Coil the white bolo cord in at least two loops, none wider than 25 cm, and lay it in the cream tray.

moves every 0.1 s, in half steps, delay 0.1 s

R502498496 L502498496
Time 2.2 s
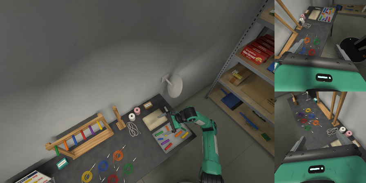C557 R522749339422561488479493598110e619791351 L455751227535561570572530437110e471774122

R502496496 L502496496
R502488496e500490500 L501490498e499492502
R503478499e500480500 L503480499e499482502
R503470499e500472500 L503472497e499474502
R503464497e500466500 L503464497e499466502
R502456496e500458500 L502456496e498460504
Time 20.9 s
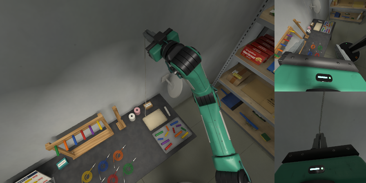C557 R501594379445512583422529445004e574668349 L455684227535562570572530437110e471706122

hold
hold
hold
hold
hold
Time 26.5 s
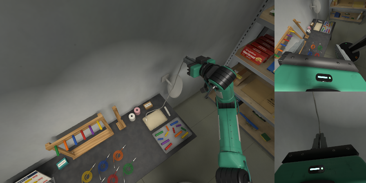C557 R549639380459538583409488460005e614697355 L456684227535562570572530437110e471706122

R488510468489504515500
R490510469490504513500
R492510470490504513500
R490510469490504513500
R490508473491502511500
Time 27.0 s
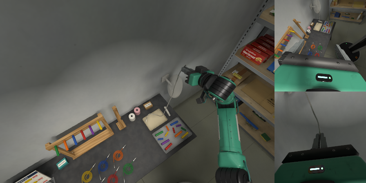C557 R546643372457541580410471467005e612696356 L455684227535562570572530437110e471706122

R493506481494502508500
R494504489496502505500
R495504491497500503500
R495504491496500505500
R500510496495502506500e504504500
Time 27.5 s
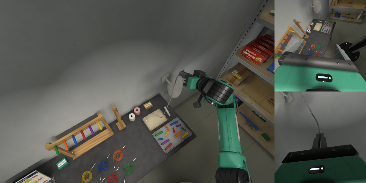C557 R543645368455543578412463470005e612696356 L455684227535562570572530437110e471706122

R503512497495504506500e507506499
R501506494496502505500e503502499
R495498487497500503500e493494501
R489494482498500504500e484490501
R488496483498502504500e484494501
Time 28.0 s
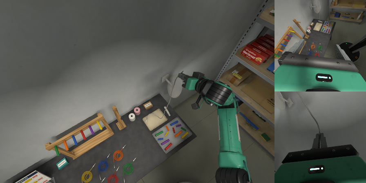C557 R541647367455544578413458473005e612696356 L456684227535562570572530437110e471706122

R491500487497502503500e490498502
R496502489496500505500e496498500
R498502490496500505500e498500499
R498502490497502505500e497498501
R494502489497502505500e496498500
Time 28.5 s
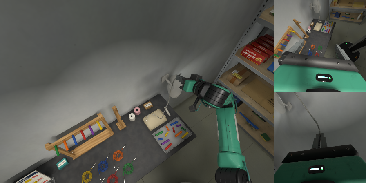C557 R539648364454545577415454476005e610695356 L456684227535562570572530437110e471706122

R494502489496502505500e493498501
R494502489e580442480
R491504487495502506500
R464520477484508521500
R432536466470514532500
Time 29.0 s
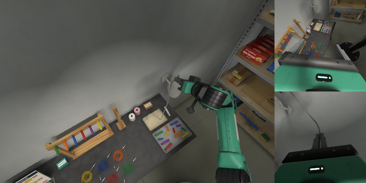C557 R536650362453546575417448480005e610694356 L455684227535562570572530437110e471706122

R419542471464516534500
R417544484464518536500
R422544497464520536500
R428542509464522536500
R433542517464524534500
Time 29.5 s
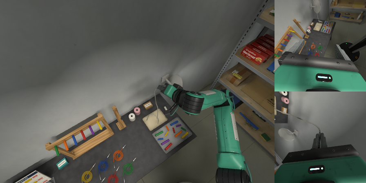C557 R513662359449553568439422515005e604690356 L455684227535562570572530437110e471706122

R434542524465526532500
R438542533465528532500
R444542540465530532500
R449542549463534532500
R456540557464534530500
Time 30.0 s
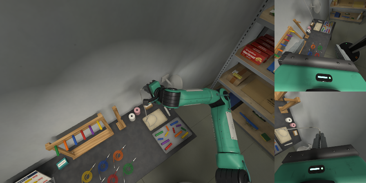C557 R494676371450560562479422559005e598690357 L455684227535562570572530437110e471706122

R467540566466536531500
R476540575468538531500
R493538583468540531500
R507538589466542531500
R527536590469544530500
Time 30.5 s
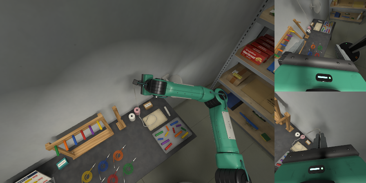C557 R488686390454565560521442579005e597692357 L455684227535562570572530437110e471706122

R545536585469546530500
R557536572471546530500
R565534561471546529500
R583532545471546529500e548522496
R597532527471548529500e565522493
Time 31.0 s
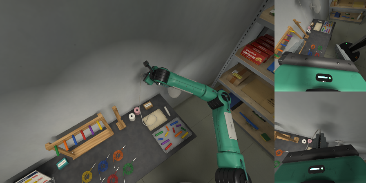C557 R502697410460570559566478572005e608698356 L455684227535562570572530437110e471706122

R599532510472548527500
R595532495472548527500
R582532485474548528500
R571532480475548526500
R564532477474548528500
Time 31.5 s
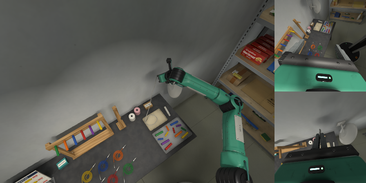C557 R527707411466575557593515535005e627705352 L456684227535562570572530437110e472706121

R556530473474546528500
R554530468475546526500
R551530466477546527500
R546530462480548528500
R541528464483546527500
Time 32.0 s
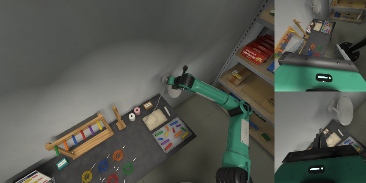C557 R542717403470579554589543486005e640712346 L455684227535562570572530437110e472706122

R524514476488526516500
R509504491
R501498498500502500500
hold
hold
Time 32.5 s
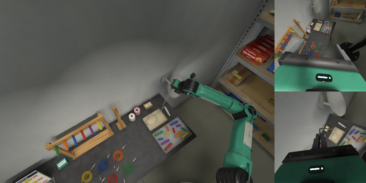C557 R545720399472579554580550468005e642713344 L455684227535562570572530437110e471706122

hold
hold
hold
hold
R499496497
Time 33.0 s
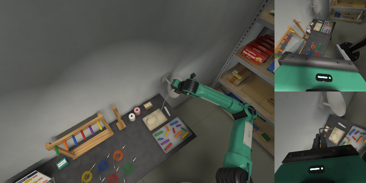C557 R545720399471579554580550468005e642713344 L455684227535562570572530437110e471706122

R497494497
R497492497
R497492497
hold
hold
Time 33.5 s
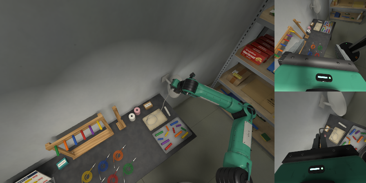C557 R544719399471579554580550468005e641713345 L455684227535562570572530437110e471706122

R502496496
hold
Re492508503
Re488522503
Re483528503
R503496499e480528504
Re479532503
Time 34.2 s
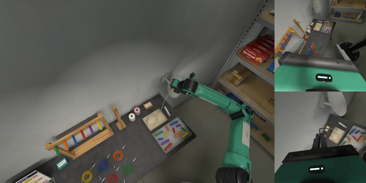C557 R544719399471579554580550468005e638718345 L455684227535562570572530437110e471706122

Re477534503
Re479530502
R503496497e479528502
Re479528502
Re478530501
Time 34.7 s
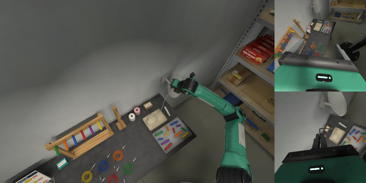C557 R544719399471579553580550468005e633728345 L455684227535562570572530437110e472706122

R503498497e476530500
R503496497e471530500
Re470530499
Re470530499
Re468530498
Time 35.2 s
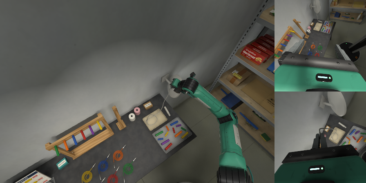C557 R544719399471580553580550468005e625737345 L455684227535562570572530437110e471706122

R503496497e466530497
Re477520498
hold
hold
R514512474496520514500e523510489
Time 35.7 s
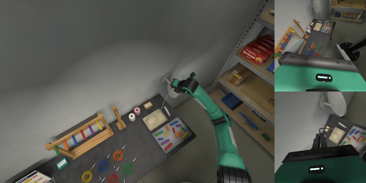C557 R544719399471580553580550468005e620741345 L455684227535562570572530437110e471706122

R524528447490538526500e546518477
R523532427487540529500e554514474
R512532413484534526500e556498479
R488534397489516515500e555470490
R462538388496498505500e550438506
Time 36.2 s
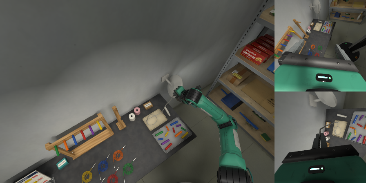C557 R546728379470578554554561442005e635742338 L456684227535562570572530437110e472706122

R426540393498488499500e513420530
R400540407496484498500e465420548
R400538436496484498500
R415538461498486499500e455424541
R428538474497490501500e455424535
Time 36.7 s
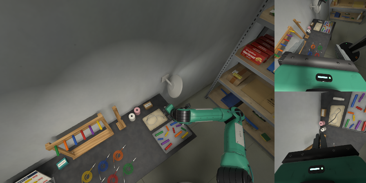C557 R522739359465579550561560448005e630721348 L455684227536562570572530437110e471706122

R439534480497492501500e453426529
R441534484500492500500e446428526
R445536490500494500500e446438521
R446536493500494500500
R447536495500494500500
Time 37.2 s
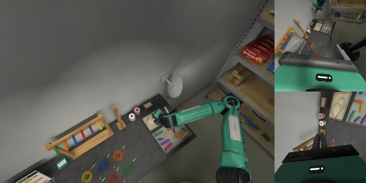C557 R506750356462580547564559451005e617704355 L455684227535562570572530437110e472706122

R450534499500496500500
R453536502498496499500
R453534507
R453534511500496500500e445486505 Le502500505
R454536518
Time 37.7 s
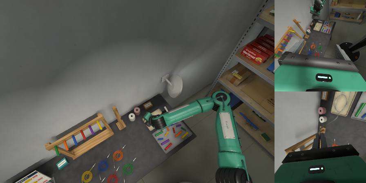C557 R493759358461580546565559452005e601698357 L455684227535562570572530437110e471706122

R455536526
R455532535
R461534546499500502500
R469534563499502502500
R480532577500504500500
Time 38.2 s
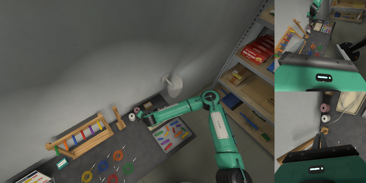C557 R481770369461580545566558453005e589697357 L455684227535562570572530437110e471706122

R504530592500506500500
R528532601500508500500
R556532594500508500500
R575530581502508501500
R581532559502508501500
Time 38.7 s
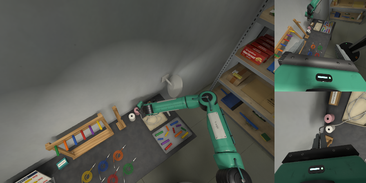C557 R488780394465581547563558448005e594700357 L455684227535562570572530437110e472706122

R575532539500506500500
R565534526500506500500
R558534518500506500500
R553534514500506500500
R550534510498504499500
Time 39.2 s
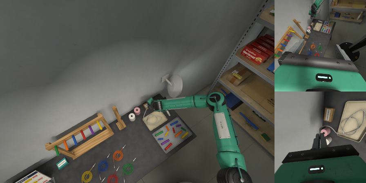C557 R506790404467581549560558445005e604702357 L455684227535562570572530437110e472706122

R549534507498504499500
R548534507500504500500
R545534503
R545534499500502500500
R544534496498504499500
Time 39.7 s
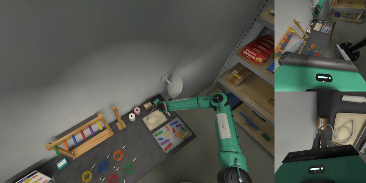C557 R518800406469581549558557442005e609702356 L455684227535562570572530437110e471706122

R542534495498504499500
R542534491500504500500
R542534486
R541534484500502500500
R539530483498502499500
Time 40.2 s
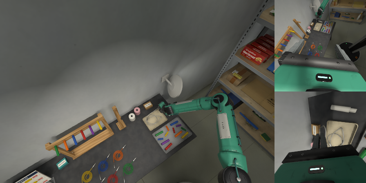C557 R531812404471582550556557440005e611703356 L455684227535562570572530437110e472706122

R526518486
hold
R502498496
hold
hold
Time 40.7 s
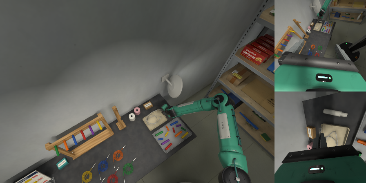C557 R534815402471582549556556439005e612703356 L455684227535562570572530437110e472706122

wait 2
R513512482498496495500
R525528465496492489500
R523532455496490489500
R515534448494488489500
R499534440494486489500
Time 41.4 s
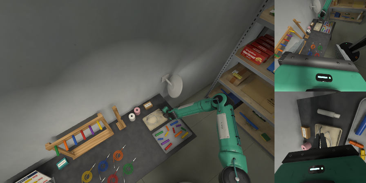C557 R538822393475586544565549442005e610703356 L455684227535562570572530437110e472706122

R482534439494484489500
R468532450494484489500e451522502
R459530464494484489500e453528501
R462530478494484489500
R468526492495484491500
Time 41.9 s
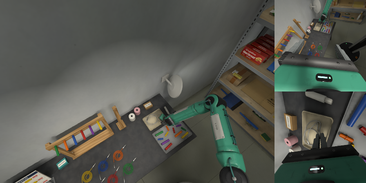C557 R529831382478590537577539450005e598709357 L455684227535562570572530437110e471706122

R475522502495484491500
R482518505495486491500
R490510508
R496502509
R499498506500500500500
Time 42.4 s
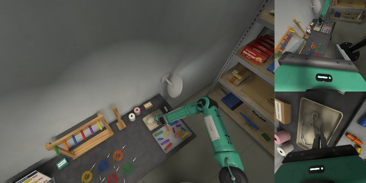C557 R524836384481593531585532457005e591712356 L455684227535562570572530437110e472706122

R502498501
hold
hold
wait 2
R503498497
R505500498
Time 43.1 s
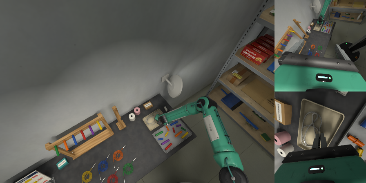C557 R524837385481593531585532457005e591712356 L455684227535562570572530437110e472706122

R507502499
R509502500
hold
R503498499
hold
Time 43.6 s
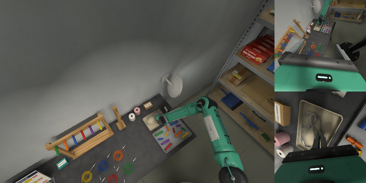C557 R525837385481593531585532457005e591712356 L455684227535562570572530437110e471706122

hold
R501482498
R501464498
R501442498501496498500
R500422500503492499500
R501402503505486498500
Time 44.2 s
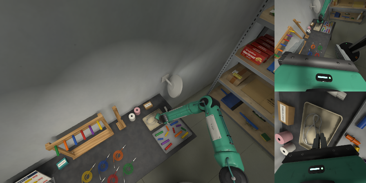C557 R525828385481593531586531459005e599707357 L455684227535562570572530437110e472706122

R500388504509478495500
R499380506511470494500
R498376508511466494500
R498376508511464494500
R498374508514464493500
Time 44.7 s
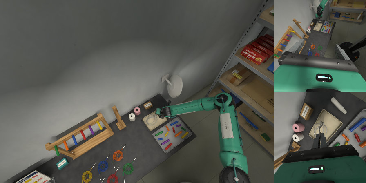C557 R525793387476591534595529489005e619700354 L455684227535562570572530437110e471706122

R499374506514464493500e547494489
R499376506515462491500e540502490
R498384508517458488500e527504490
R498396508521454483500
R500412509525452479500
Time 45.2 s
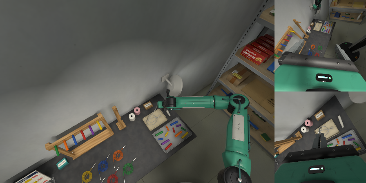C557 R525761390472588538594517530005e630699351 L456684227535562570572530437110e472706122

R501424507527450475500
R501428507528450473500
R501432507527450475500
R502432505525450474500
R502430505525450474500
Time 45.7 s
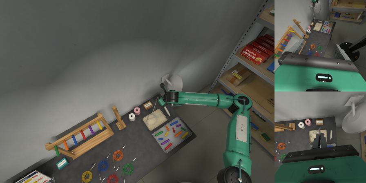C557 R525744392474585546573486567005e631698350 L455684227535562570572530437110e471706122

R500430504527450475500
R499430506527450475500
R499428506527450475500e494506504
R500430504526452477500
R500430504527450475500
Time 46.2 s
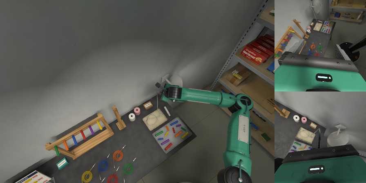C557 R525725394471579553528454584005e631698350 L455684227535562570572530437110e472706122

R502430505527450475500
R500430504527450475500
R498430504527450475500
R498430504527450475500
R498428504527452475500
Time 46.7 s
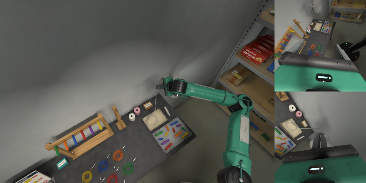C557 R524704396463573557470432567005e630697351 L455684227535562570572530437110e472706122

R498422504530454474500
R500416504534456474500
R500402504542462475500e465504513
R498390504548468476500
R496386505550472477500
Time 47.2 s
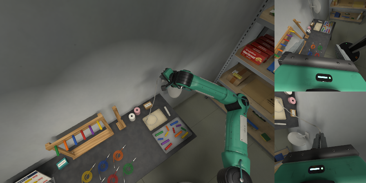C557 R524682398457564564436429528005e623698353 L455684227535562570572530437110e471706122

R496386505552474478500
R497384503551474480500
R497382503551474480500
R495384502552472478500
R494384499552472478500
